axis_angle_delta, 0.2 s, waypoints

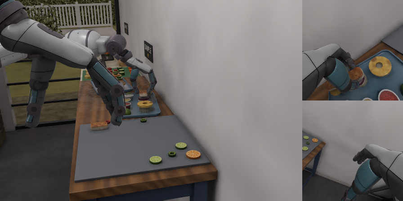R 582 -329 312, 1 0 -100, 100 0 1, 119, tips 21 -14 152, 30 130 154, 6 130 155. L 749 553 80, 0 0 -100, -100 -2 0, 36, tips 22 -29 154, 34 -85 154, 9 -85 154. Camera 679 -805 496, 7 94 -33, 100 -9 -3

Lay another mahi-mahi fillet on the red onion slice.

right position: 0.0 0.0 0.0; rotation: -0.18 0.97 -0.15 0.8; thumb: 0.0 0.0 0.0; index: 0.0 0.0 0.0
left position: 0.0 0.0 -0.7; rotation: -0.17 0.24 0.96 0.1; gripper: 2.1; thumb: 0.1 -0.4 -0.1; index: 0.0 0.2 0.0; middle: 0.0 0.2 0.0
